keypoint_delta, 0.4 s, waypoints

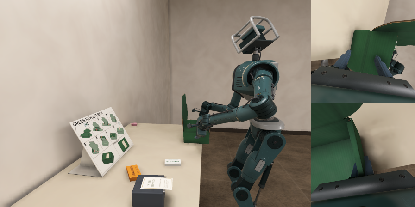R 317 463 1481, -35 93 9, 26 0 97, 9. L 252 384 1186, -12 54 83, 16 -82 56, 71. Base. Camera 1266, -1 16 99, 100 4 0

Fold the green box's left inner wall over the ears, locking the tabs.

R500507501500500506496500491 L503505565493526490493504488 B500500500
